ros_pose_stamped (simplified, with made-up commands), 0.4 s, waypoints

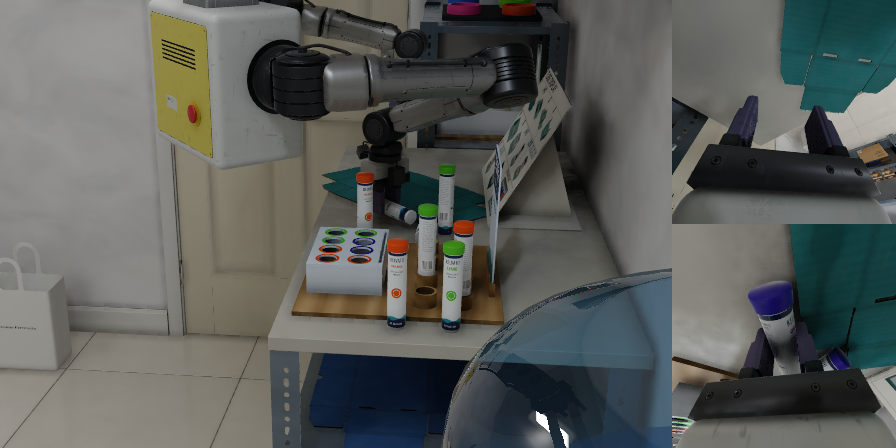R 334 -57 895, 1 0 -100, 100 9 1, 29. L 590 220 1003, -5 0 -100, -100 -6 5, 59. Base. Camera -741 -1607 1528, 49 80 -34, 85 -52 0
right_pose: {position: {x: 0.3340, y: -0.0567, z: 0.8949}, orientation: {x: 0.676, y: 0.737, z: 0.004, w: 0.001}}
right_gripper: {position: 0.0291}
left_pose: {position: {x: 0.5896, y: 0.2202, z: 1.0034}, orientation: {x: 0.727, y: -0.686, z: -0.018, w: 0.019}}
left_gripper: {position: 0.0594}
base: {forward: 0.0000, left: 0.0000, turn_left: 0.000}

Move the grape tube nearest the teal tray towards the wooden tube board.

right_pose: {position: {x: 0.2770, y: -0.0795, z: 0.9006}, orientation: {x: 0.588, y: 0.809, z: 0.002, w: -0.002}}
right_gripper: {position: 0.0234}
left_pose: {position: {x: 0.5894, y: 0.2200, z: 1.0033}, orientation: {x: 0.727, y: -0.686, z: -0.018, w: 0.019}}
base: {forward: 0.0000, left: -0.0001, turn_left: 0.000}
